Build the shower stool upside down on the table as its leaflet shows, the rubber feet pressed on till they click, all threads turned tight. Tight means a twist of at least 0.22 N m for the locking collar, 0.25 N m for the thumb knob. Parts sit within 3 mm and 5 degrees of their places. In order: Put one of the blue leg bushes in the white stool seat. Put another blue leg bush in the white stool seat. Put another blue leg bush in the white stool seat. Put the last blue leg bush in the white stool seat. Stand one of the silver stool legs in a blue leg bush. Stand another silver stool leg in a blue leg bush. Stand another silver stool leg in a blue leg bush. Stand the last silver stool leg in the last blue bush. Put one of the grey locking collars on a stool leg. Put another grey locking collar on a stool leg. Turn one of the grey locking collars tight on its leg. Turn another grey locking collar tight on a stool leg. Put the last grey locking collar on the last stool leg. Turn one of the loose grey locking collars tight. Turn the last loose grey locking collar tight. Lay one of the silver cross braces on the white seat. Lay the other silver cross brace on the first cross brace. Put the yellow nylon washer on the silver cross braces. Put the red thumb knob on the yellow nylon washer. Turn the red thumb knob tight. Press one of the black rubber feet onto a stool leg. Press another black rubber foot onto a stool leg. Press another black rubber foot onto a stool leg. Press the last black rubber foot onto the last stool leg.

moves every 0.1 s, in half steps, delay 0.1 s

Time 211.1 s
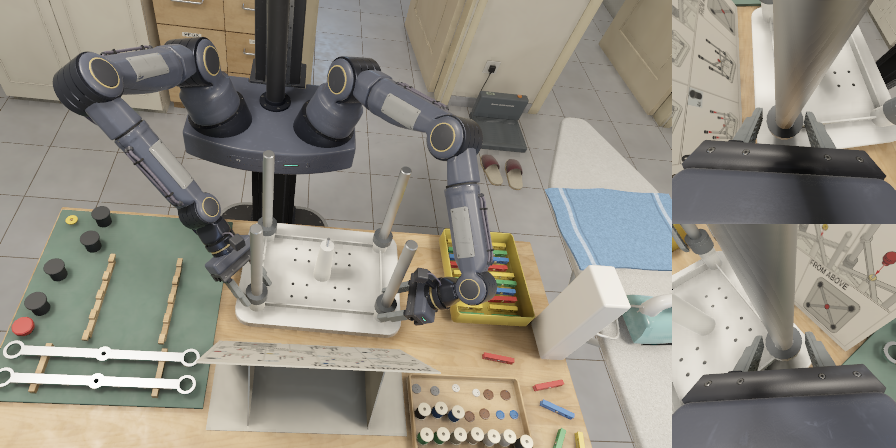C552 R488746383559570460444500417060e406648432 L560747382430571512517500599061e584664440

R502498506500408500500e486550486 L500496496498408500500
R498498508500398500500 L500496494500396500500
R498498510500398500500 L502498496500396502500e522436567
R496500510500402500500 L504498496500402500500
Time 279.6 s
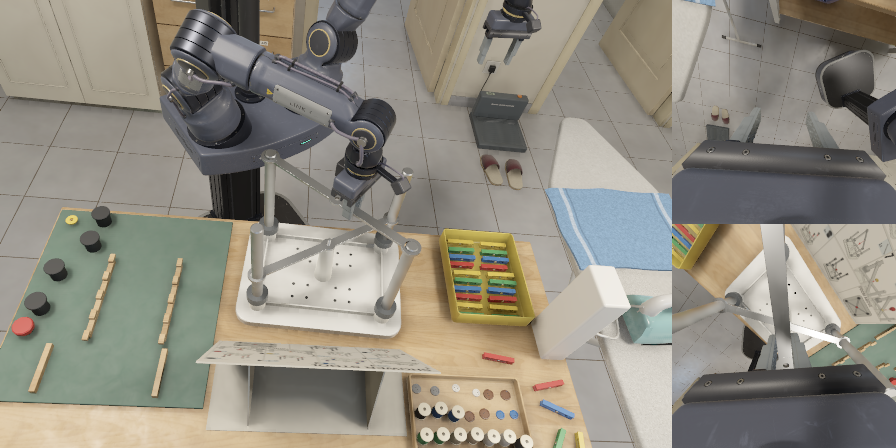C552 R533689403500600501441501419019e460621431 L626672527500600500401500486066e552604553

R496524502
R496550502
R497572500
R497580500
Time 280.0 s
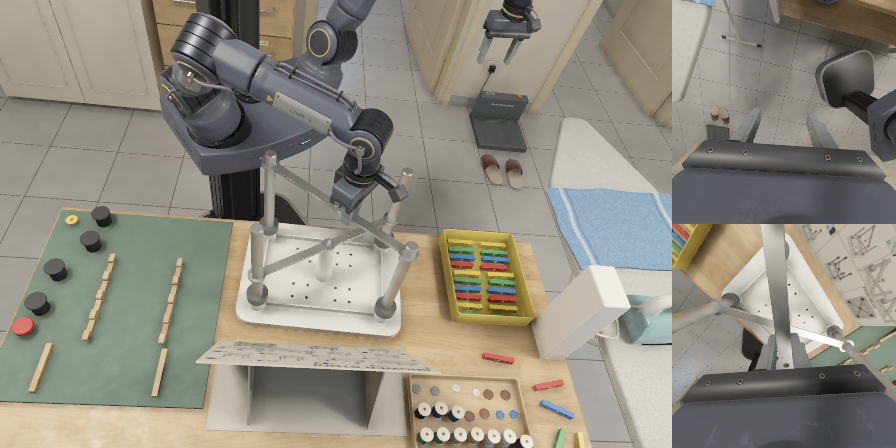C552 R533696403500600501441501419019e460622430 L626672527500600500401500486066e552604553

R497584500
R497580500
R497570500
R497556500
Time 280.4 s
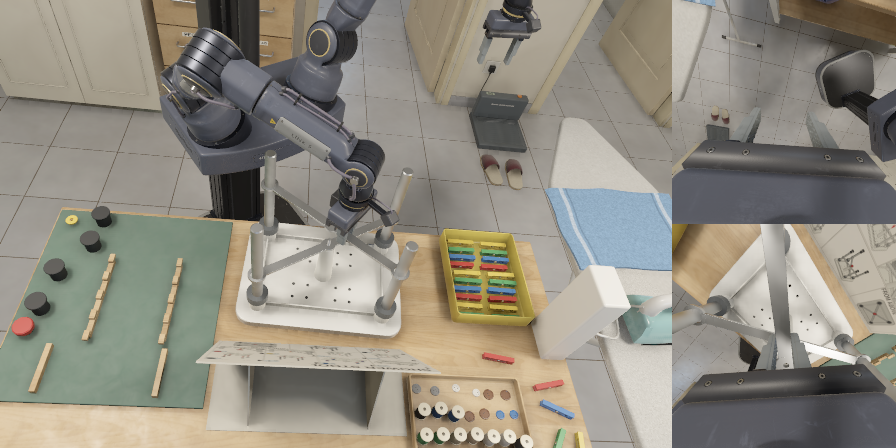C552 R533713403500600502441501419019e463626427 L626672527500600500401500486066e552604553

R497538500
R497524500
R497516500
R497512500
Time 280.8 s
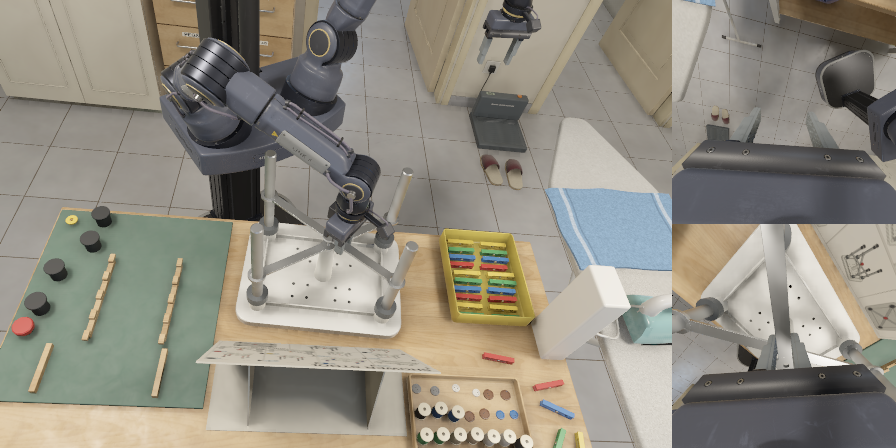C552 R533721403500600502441501419019e465629425 L626672527500600500401500486066e552604553

R497508500
hold
hold
hold
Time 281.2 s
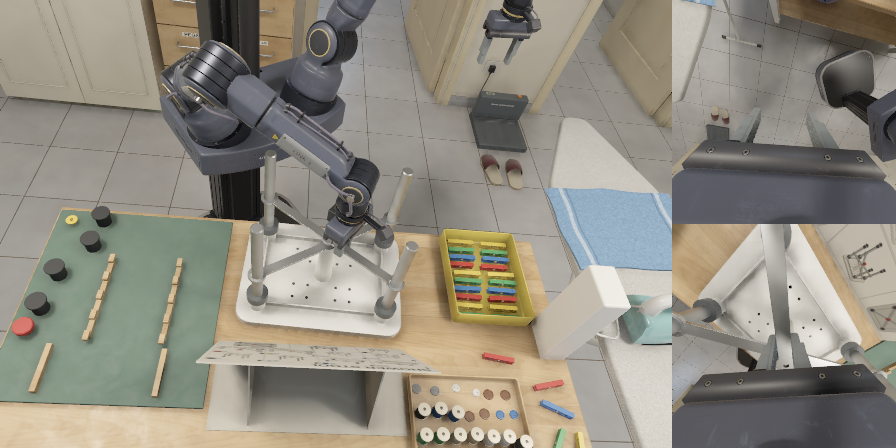C552 R533723403500600501441501419019e465630425 L626672527500600500401500486066e552604553

R497506500
R499516502
R499520502
R497516500
R497508500
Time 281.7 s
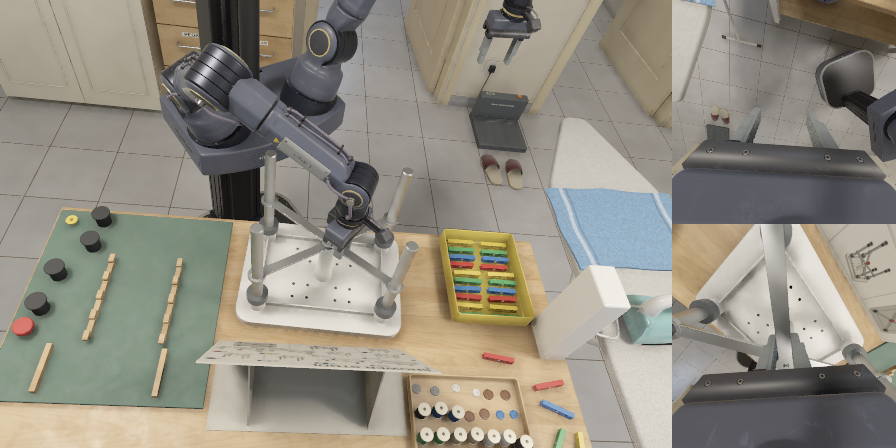C552 R533726403500600502441501419019e466631424 L626672527500600500401500486066e552604553

R496502502
hold
hold
R497498500500500500521
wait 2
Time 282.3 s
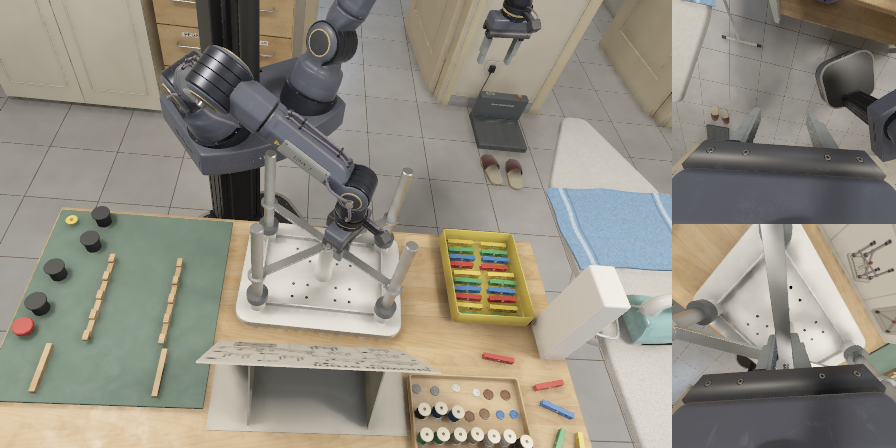C552 R533727403500600501441501419019e466632424 L626672527500600500401500486066e552604553

hold
hold
hold
hold
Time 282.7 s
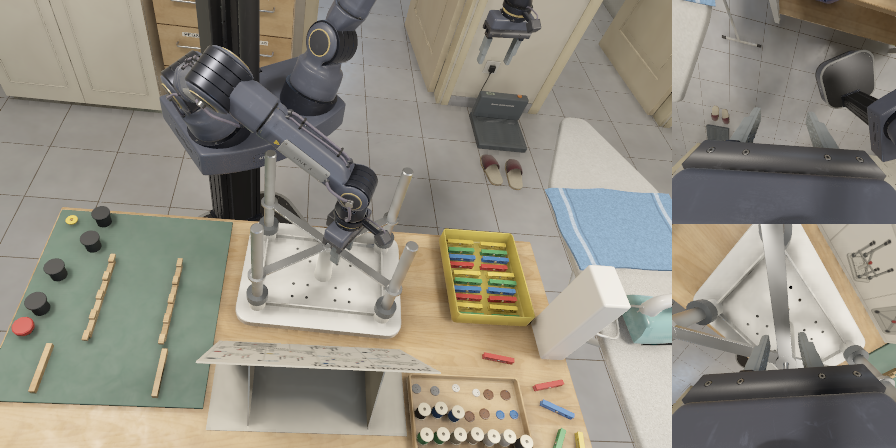C552 R533727403500600501441501419040e466632424 L626672527500600500401500486066e552604553

hold
R497472500e490494500
R490444503500504500506
R455436506498516499500
